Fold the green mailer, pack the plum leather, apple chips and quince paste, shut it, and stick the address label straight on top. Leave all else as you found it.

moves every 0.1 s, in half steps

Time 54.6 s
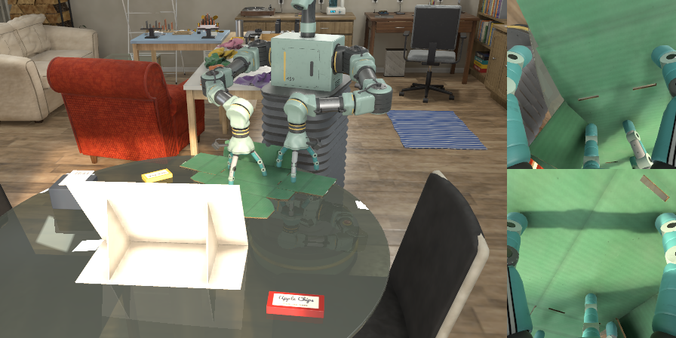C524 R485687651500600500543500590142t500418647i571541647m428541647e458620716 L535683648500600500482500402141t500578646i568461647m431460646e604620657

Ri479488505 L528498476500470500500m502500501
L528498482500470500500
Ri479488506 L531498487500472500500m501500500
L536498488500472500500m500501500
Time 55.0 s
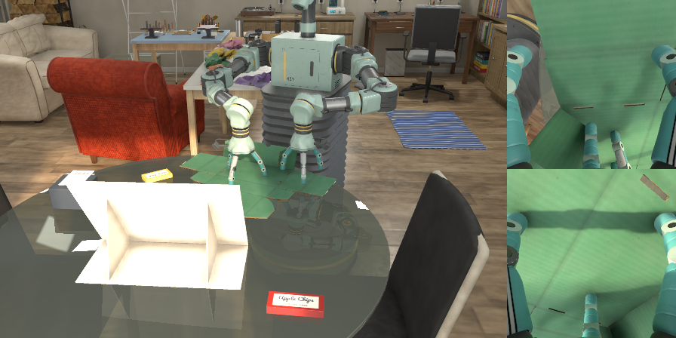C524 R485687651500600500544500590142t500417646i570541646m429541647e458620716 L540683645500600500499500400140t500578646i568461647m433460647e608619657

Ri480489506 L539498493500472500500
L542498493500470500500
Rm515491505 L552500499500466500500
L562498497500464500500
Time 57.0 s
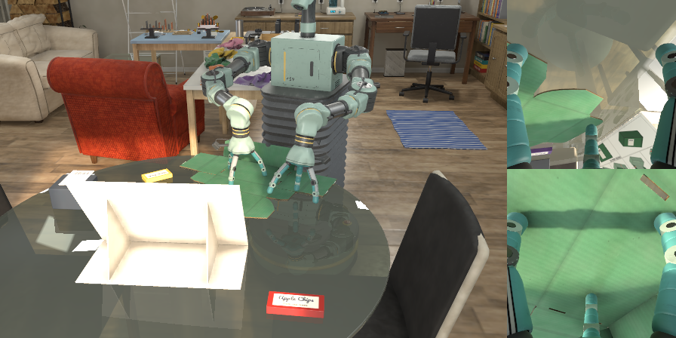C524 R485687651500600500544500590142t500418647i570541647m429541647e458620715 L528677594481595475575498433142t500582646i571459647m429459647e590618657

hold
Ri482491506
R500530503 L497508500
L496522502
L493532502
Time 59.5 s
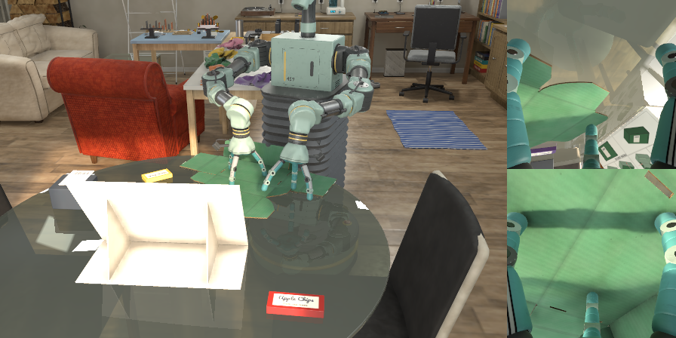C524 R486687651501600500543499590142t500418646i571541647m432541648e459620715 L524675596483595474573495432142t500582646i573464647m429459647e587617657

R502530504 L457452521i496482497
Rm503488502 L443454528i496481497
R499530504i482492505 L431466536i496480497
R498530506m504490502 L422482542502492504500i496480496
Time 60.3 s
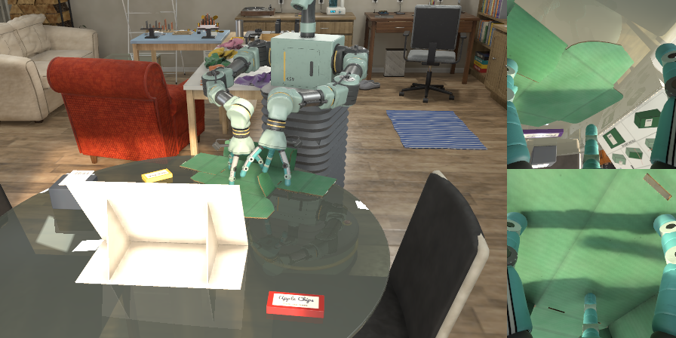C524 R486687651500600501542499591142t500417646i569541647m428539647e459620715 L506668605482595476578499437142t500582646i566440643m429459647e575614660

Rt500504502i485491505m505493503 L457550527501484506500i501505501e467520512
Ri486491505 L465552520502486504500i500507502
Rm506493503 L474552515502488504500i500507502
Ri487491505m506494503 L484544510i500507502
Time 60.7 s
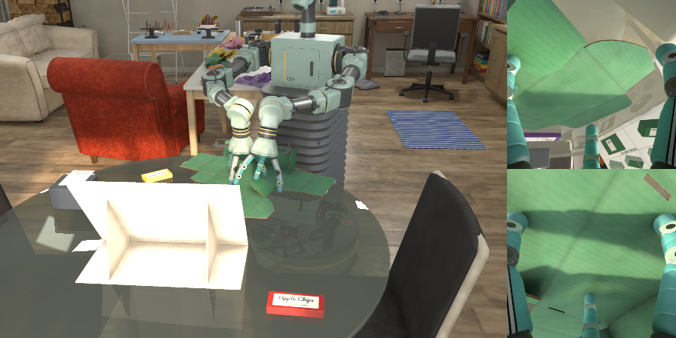C524 R486687651500600500542500591142t500418647i569541647m429539647e459620715 L500676609481595475583502444142t500582646i568447644m429459647e570617662

L492528506i500507502
Ri487491505 Li500507502
Ri488491505m506494503 Li500506502
L499490502500496500500i500506502
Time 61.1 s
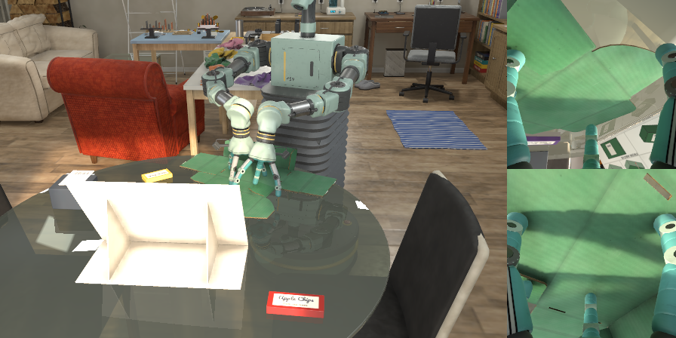C524 R486687651500600500543500590142t500418647i569541647m429540647e459620715 L499680610481595475584503445142t500582646i568453646m429459647e569619662

Rt500503501m505495503 L497468503498492499500i500506502
Ri489491505 L500440503501490498500i501507501
Ri489490504 L508416499503492497500i502507501
Rm505495502 L521408494504496498500i503505500
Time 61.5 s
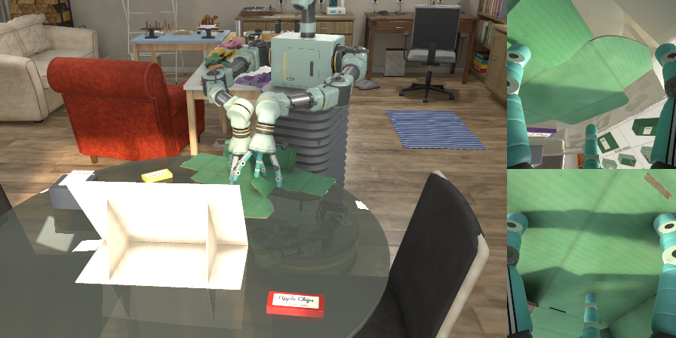C524 R486687651500600500543500590142t500418647i570541647m429540647e459620715 L499672610483595475586502449142t500582647i570461647m429459647e569615662

L528414492505500497500i502500499
Ri490490504m505496502 L531436494505500497500i500497499
Rt500502501 L534464500509500495500
L529488503
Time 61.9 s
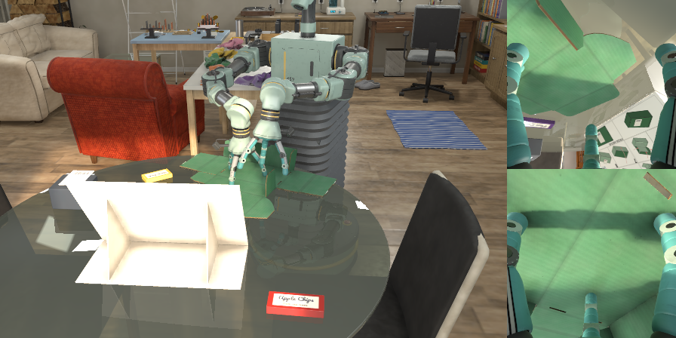C524 R486687651500600500543500590142t500418647i570541647m430540647e459620715 L504661609485596478586502450142t500582647i571460647m429459647e572608660

Ri490491504m504496502 L519498502505500497500i500499500
hold
Rm504497502
hold
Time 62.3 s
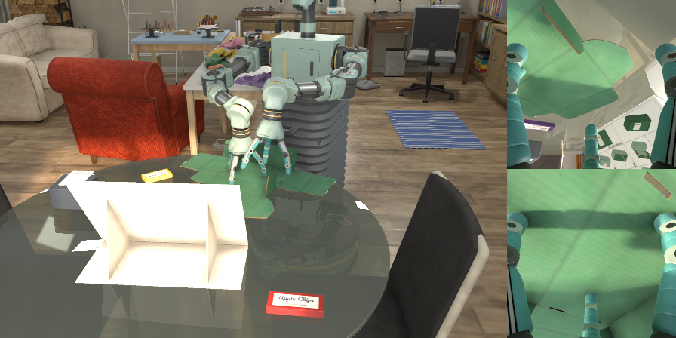C524 R486687651500600500543500590142t500418647i570541647m430540647e459620715 L506661610486597480586502450142t500582647i571459647m429459647e573608660

hold
R499524504i491491504 L497500513501516496500
R500512503 L495500525502532494500
R500482503m503497502 L492500535502544491500
R499450504499502502500 L492498538502548491500
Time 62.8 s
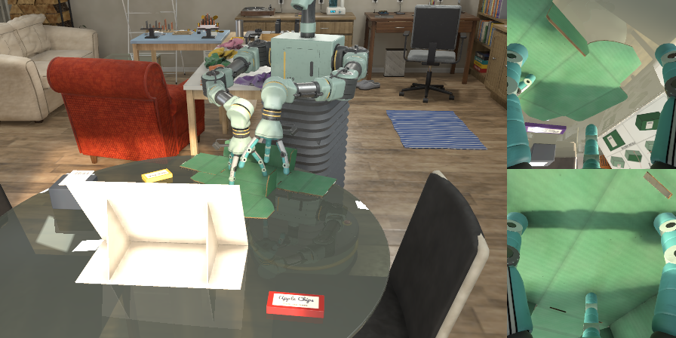C524 R486687651500600500543500590142t500418647i570539647m430540647e459620715 L506661612486597483579500439142t500582647i571459647m429459647e574608660

R489420514499508502500t500501500i492493503m502498501 L493498540502548491500
R479400529497516500500i501501499m499501499 L494494542501550493500
R461400548498526499500t500499499i507507497m497503498 L494494545501550493500
R449408562500534500500i508508496 L494494542502550491500
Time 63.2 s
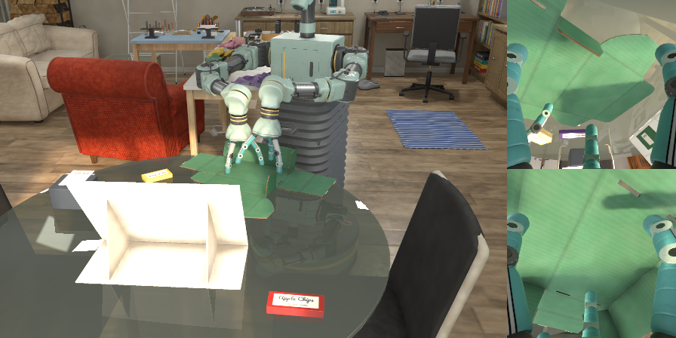C524 R484676653500600500548500588138t500419647i563534650m432538648e452611718 L504661618486598487562498422142t500582647i571459647m429459647e575609659

R443420569501540498500i506506497 L493496540502548491500
R446432575501542498500 L490498541502548491500
R457448584501542498500 L491498539502548491500
R469464591500542500500 L491498542502550491500e482498506
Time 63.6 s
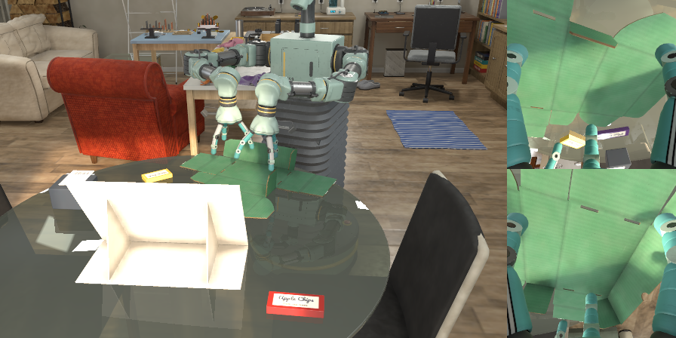C524 R474662665500600499568500573142t500418646i570541647m429541647e440601728 L503661625488599492535496406142t500582647i571459647m429459647e573610660

R483480600502542501500 L493496540502550491500
R490494603502544501500t500503500i498498500m503499500e449468565 L493496540502550491500
R496500606501544498500t500506502i494496503m506497503 L494496539502548491500
R497502604501542498500t500503500i498499500m502499500 L494498539502548491500
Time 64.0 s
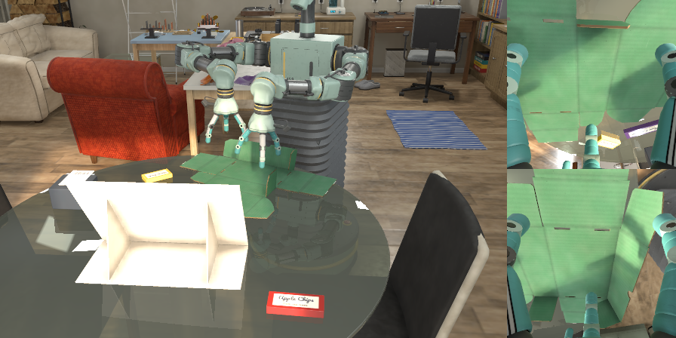C524 R471660680499600499582501557142t500420647i569540647m431540647e431595739 L501661631491600495510496401142t500582647i571459647m429459647e571609661

R497502604501542498500t500505501i493496502m506496502 L493498540502548491500
R496502606503542500500t500499499i501501498m499500498 L493498540502548491500
R497502607500542500500t500503501i496498501m503498501 L493496540502548491500
R497502607501542498500t500497499i504502498m497502498 L494500539502548491500
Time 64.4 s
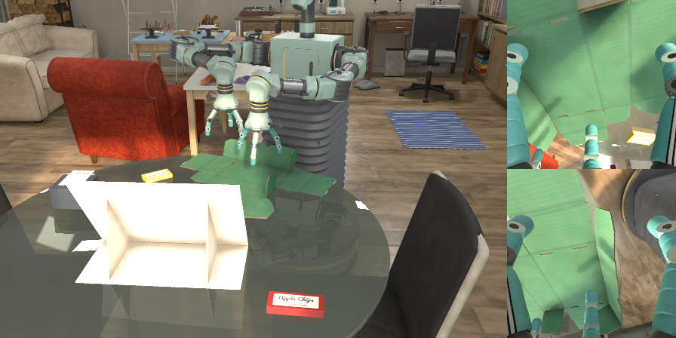C524 R470661699500600499595500533136t500423647i565538647m435538648e424592751 L500661638496600499479498402142t500582647i571459647m429459647e569609662

R499502605500542500500i503502499 L491516539501546493500
R497502604503544500500 L491540536501542493500
R499504605503544500500 L489570530501528496500
R498508602501542498500 L488594521
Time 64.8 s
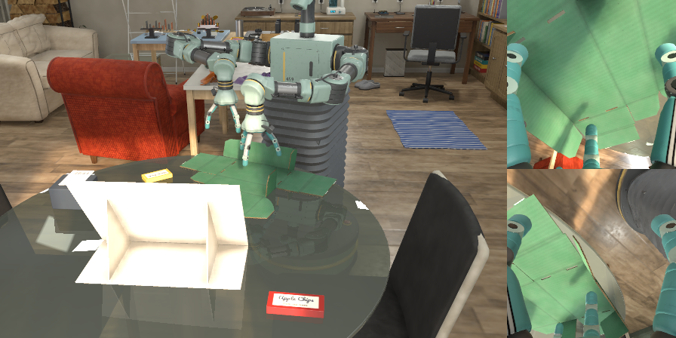C524 R470662716500600499600500509141t500422646i568539647m433539646e419590763 L498666643500600500456500410142t500582647i571459647m429459647e566613663

R496528587500538500500 L487606513
R492552566500532500500 L488606511500502500500
R490576534502522501500 L492588506
R489590507 L496568505
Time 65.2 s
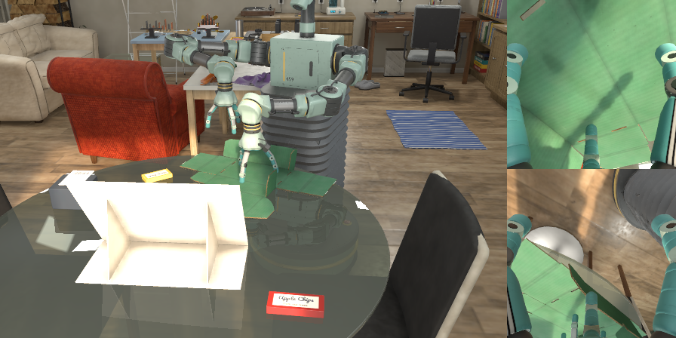C524 R468667728500600499600500490141t500421646i568539647m432539646e415594772 L496681645501600500454500411142t500582647i571459647m429459647e563625666

R492594488 L500548500
R492592481 L503536500
R494564485 L504528501
R496536492
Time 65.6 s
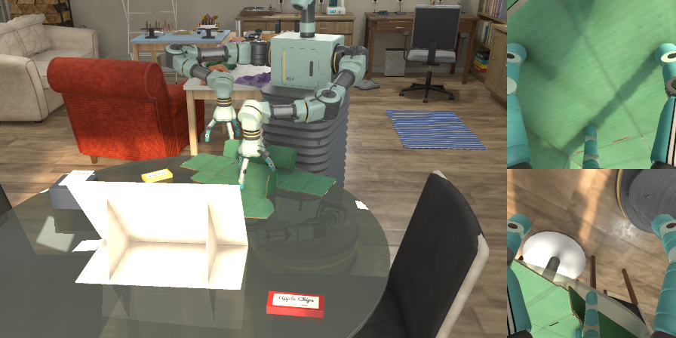C524 R467682726500600500599500487141t500421646i568539647m432539646e415604769 L495687645500600500454499411142t500582647i572458646m429458646e562628667

Lm501502501
hold
Li498502501m501503501
hold
Lm501504501
R500498497 Li498503502
R501496496 Lm501505502
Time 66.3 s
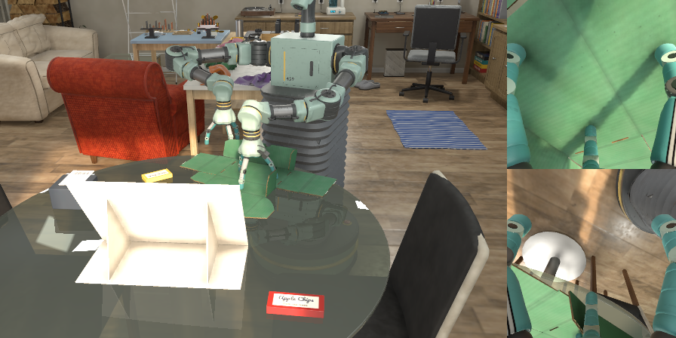C524 R466685726500600500599500488141t500421646i568539647m432539646e415606769 L495687645500600499454499411142t500582647i572458646m429457646e562628667

Li497503502
R501496496 Li497504502
Lm501506502
Li497504502
hold
Li497505502m501506501
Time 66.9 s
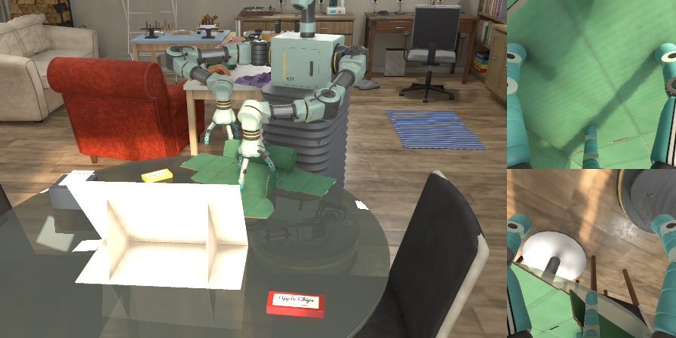C524 R466685725500600500599500488141t500421646i568539647m432539646e415605769 L495687645500600500454500411142t500582646i572458646m429458646e562628667

R491496485 Li496505502
R471490460 Lm501507501
R456488440500494500500 Lm502507502
R454490436500486500500
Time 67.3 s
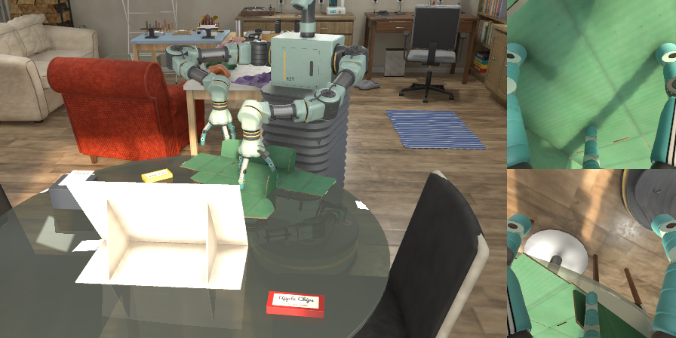C524 R463684721500600500599500488141t500421646i568539647m433539646e416605768 L495687645500600500454500411142t500582646i572458646m428458646e561628667

R461494444500478500500 Lt500500501
R465498448500474500500 Li496505503
R470500452500472500500 Lm502507503
R475500448500472500500m498499500 Lm502508502
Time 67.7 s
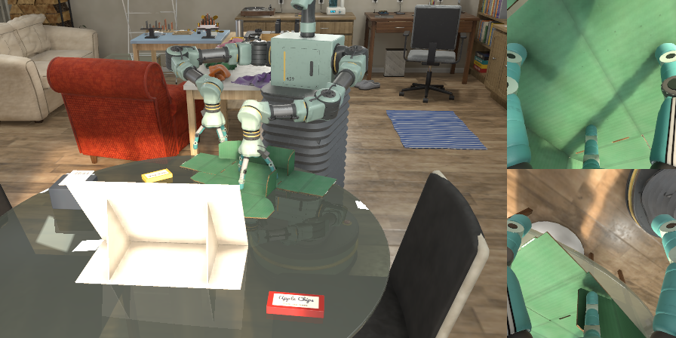C524 R456683711500600500600500504141t500421646i568539647m433540647e416605766 L495687645500600500454500411142t500582647i572458647m428458646e562628667

R481500448500472500500 Li495506502
R485502446500472500500 Lt500499500i495506502
R489502447500472500500m498499500 Lm503508502
R496502448500472500500 Lt500499500
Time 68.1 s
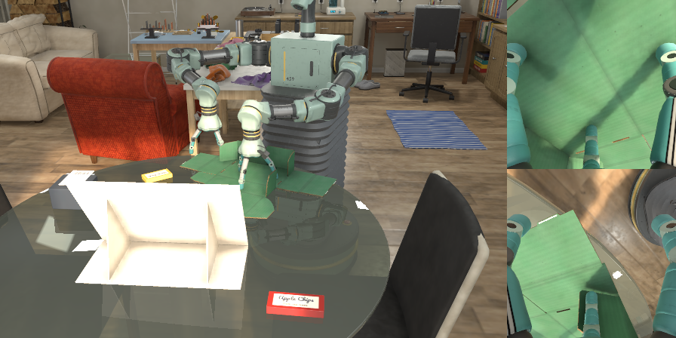C524 R453684703501600500598499520141t500421646i568539647m433539647e418606761 L495687645500600500454500411142t500583647i572458646m428459646e562628667

R502500450499472502500 Lm503508503
R505500450499472502500 Li494506503
R511500452499470502500m498500499 Lt500498500
R514498455500470500500 Lm504508503
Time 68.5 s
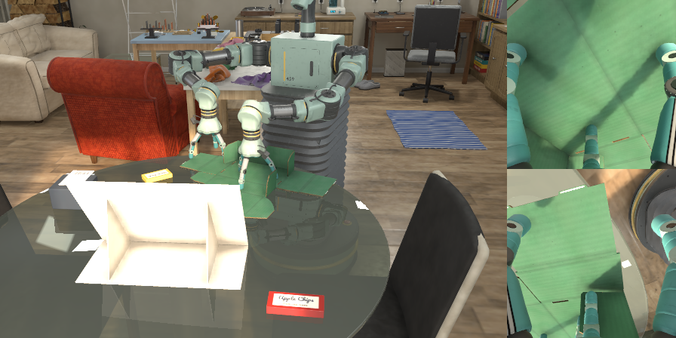C524 R454684695500600500594500534141t500421646i568539647m433538647e421608755 L495687645500600500454500411142t500583646i572458646m428459646e562628667

R519498458500470500500 Li494507504
R522496461500472500500m498501499
R525496464500472500500 Li493507504
R528496469500472500500 Lm504509503
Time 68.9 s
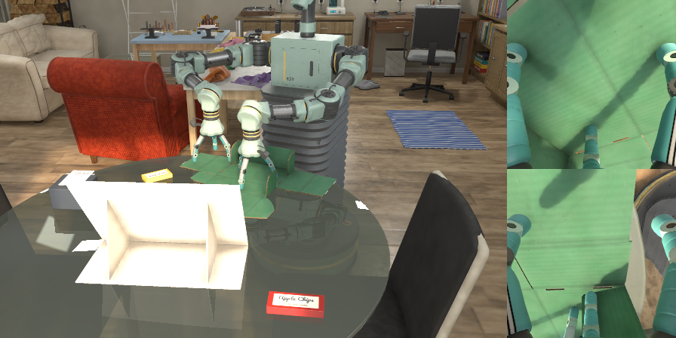C524 R457684688500600500586500551141t500421646i568539647m432538647e424609749 L495687645500600500454500411142t500583646i572458646m428458646e561628667

R530496473500472500500 Lt500497502
R532496474500472500500m498502499
R532496477500472500500 Li493508504
R531496484500472500500 Li493508503
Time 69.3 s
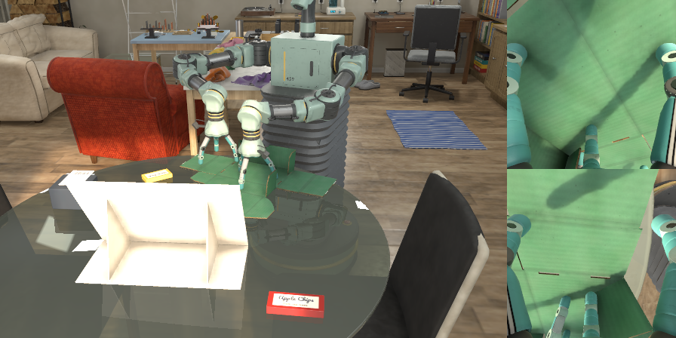C524 R462683685500600500578500563141t500421646i568539647m432539647e427610744 L495687645500600500454500411142t500583646i572458647m428459647e561628667

R532498490500472500500 Lm505509502
R532498493500474500500 Lt500497501
R534498497500474500500
R537498502500474500500 Lt500496502i492508504m505509503
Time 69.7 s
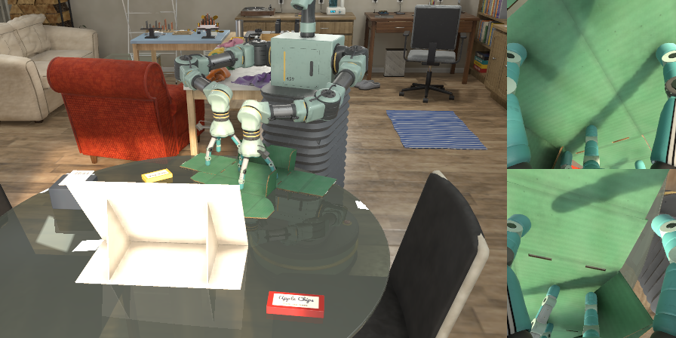C524 R467683683500600500568500574141t500421646i568539647m432539646e429610741 L495687645500600500454500411142t500583646i572459646m428459646e562628667

R533498507500480500500m499502500
Lm506510504
R510500503500494500500
Lt500496501
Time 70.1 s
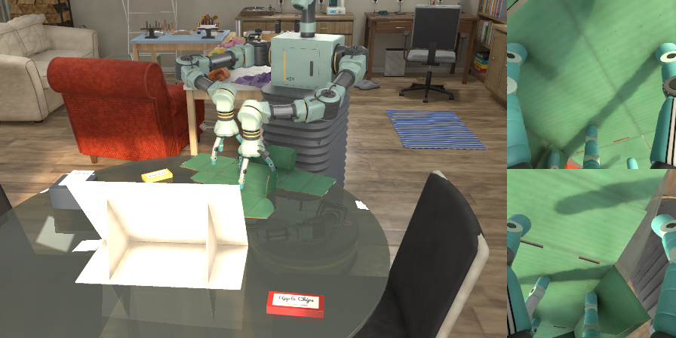C524 R471683684500600499561500580142t500421646i568539647m431539647e430610740 L495687645500600500454500411142t500583647i572459646m428459646e562628667

R491500498502506501500m500501500
R475498492502518501500 Lt500495501i491509504
R461496494500528500500m501501500
R457496498500532500500
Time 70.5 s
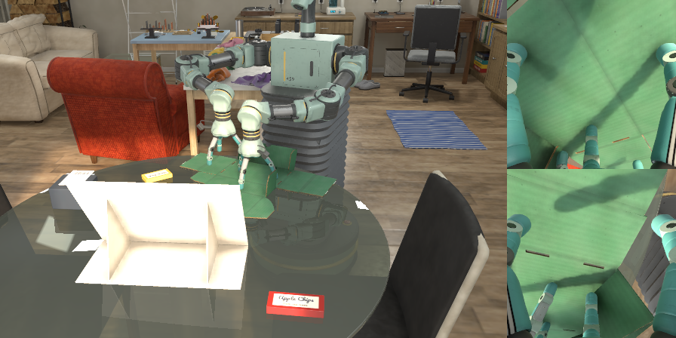C524 R467683684500600500568500573142t500421646i568539647m431540647e429610740 L495687645500600500454500411142t500583646i572458646m428459646e561628667

R461498507500530500500 Lm507510504
R465498510500530500500m501500500
R470498514500528500500
R471498520500530500500m501499500 Lt500494502i490509504
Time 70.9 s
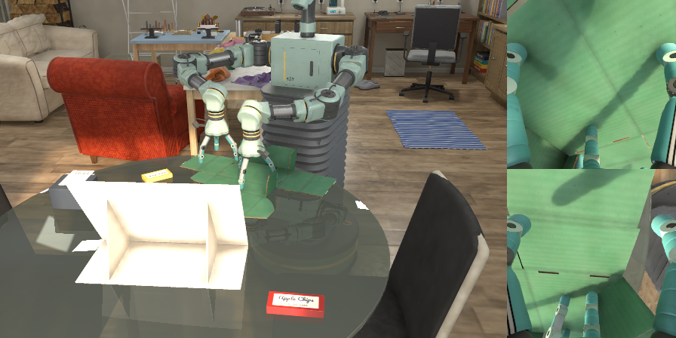C524 R461682686500600500579500561141t500421646i568539647m433540647e427609744 L495687645500600500454500411142t500583646i572459646m428459646e561628667

R472498524500528500500m500499500
R471500528500528500500 Lt500494503
R469500537500530500500 Li490510505m508511505
R466500550500536500500
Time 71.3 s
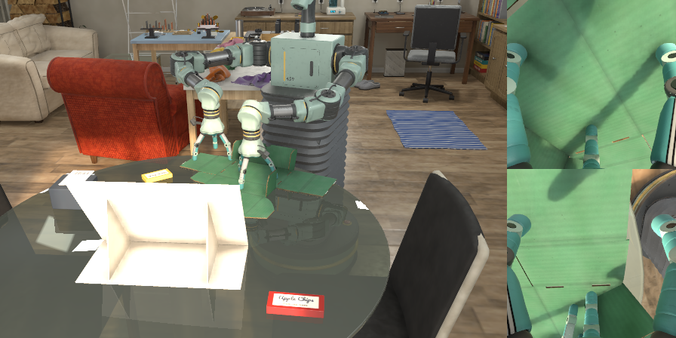C524 R457682690500600499587500549141t500421646i568539647m433539647e423608750 L495687645500600500454500411142t500583646i572459646m428459646e562628667

R455494536500534500500
R440484492500526500500 Lt500494502m508511504
R431478443497520500500
R433478408490522500500 Lt500493502i489510504
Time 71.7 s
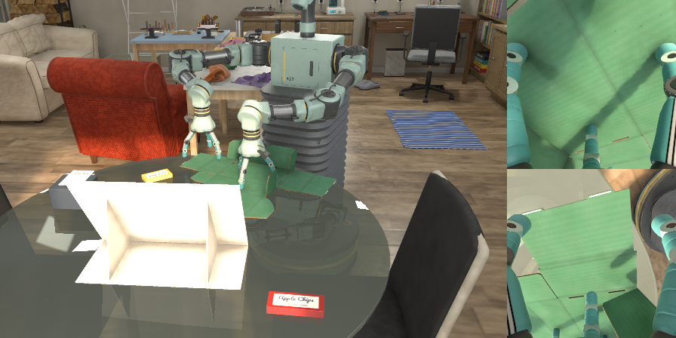C524 R447680689500600498595500532141t500421646i568539647m433539647e421607754 L495687645500600500454500411142t500583647i572459646m429459647e562628667

R442482398483530502500t500497500i503502500m496502500
R447488397479536501500
R451490400477538502500 Li489510505
R452492401477540502500e527504455
